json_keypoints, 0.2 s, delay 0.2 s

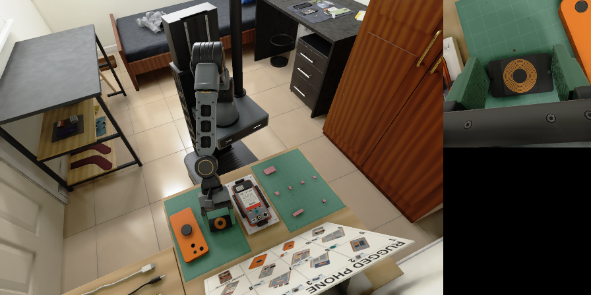R 551 -304 29, 69 -21 -70, -30 -95 0, 72. Base. Camera 825 -392 749, -58 27 -77, 51 86 -8
{"arm": {"points": [468.6, -278.1, 112.7, 564.6, -260.0, 29.3, 537.3, -347.5, 29.3]}, "base": [0.0, 0.0, 0.000]}

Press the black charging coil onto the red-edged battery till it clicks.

{"arm": {"points": [468.7, -276.7, 123.6, 563.1, -263.7, 40.2, 538.9, -341.1, 40.2]}, "base": [0.2, 0.0, 0.000]}
